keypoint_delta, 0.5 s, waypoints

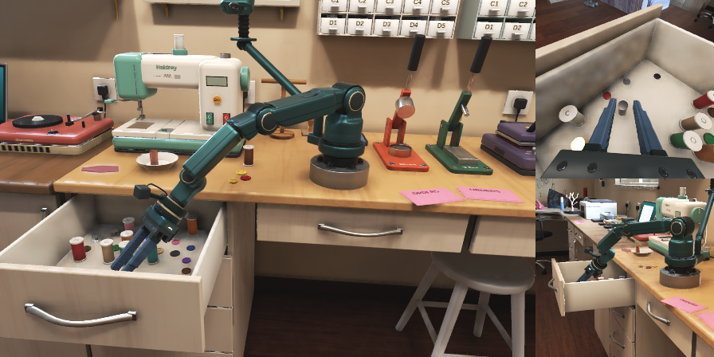R -286 464 639, -59 68 -43, -59 0 81, 30. Camera 532, 1 37 93, 100 -3 0

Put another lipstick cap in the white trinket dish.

R497534496496493496495492495
